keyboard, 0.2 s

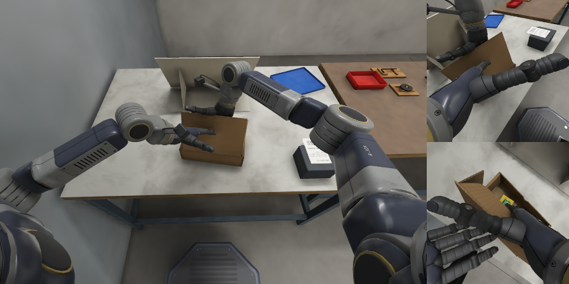R -1 541 393, -17 64 -75, -17 73 67, 96, tips 122 1 33, 26 143 98, 4 153 102, -18 145 98, -40 123 85. L -46 508 297, 29 90 -31, -48 -15 -86, 96, tips 122 -2 32, 27 -143 97, 3 -151 104, -16 -148 94, -40 -124 84. Base. Head 0 55. Camera 1461, 0 82 57, 100 0 0

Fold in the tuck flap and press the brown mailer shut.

R> a4 r3 w11 i3 e3 j1 thumb 0 0 2 index 1 2 -3 L> x1 ring -1 6 6
